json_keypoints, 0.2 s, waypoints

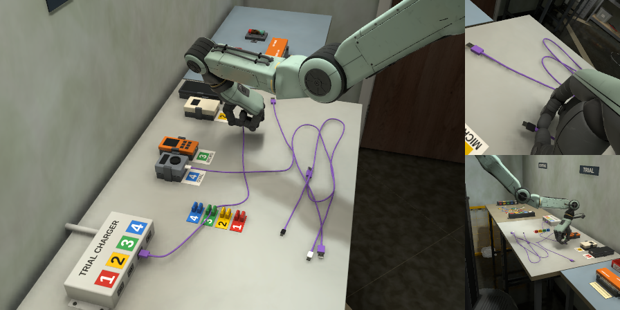R 634 -41 876, 13 -2 -99, -77 -64 -9, 0, tips 22 46 129, 26 63 131, 8 52 80, -13 49 72. Base. Camera -63 764 1620, 53 -58 -62, -73 -68 1
{"arm": {"points": [618.8, -38.1, 994.7, 642.0, -34.3, 876.7, 626.7, -47.0, 874.9], "thumb": [22.5, 46.2, 129.0], "index": [26.4, 63.0, 131.5], "middle": [8.2, 52.5, 80.2], "ring": [-13.4, 48.8, 72.3]}, "base": [0.0, 0.0, 0.000]}

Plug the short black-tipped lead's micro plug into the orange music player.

{"arm": {"points": [603.9, 21.6, 1006.9, 614.8, 34.5, 887.7, 611.3, 14.8, 886.9], "thumb": [23.5, 55.2, 124.0], "index": [26.9, 55.1, 126.6], "middle": [8.2, 53.5, 75.8], "ring": [-13.4, 52.3, 67.7]}, "base": [-0.1, 0.0, 0.000]}
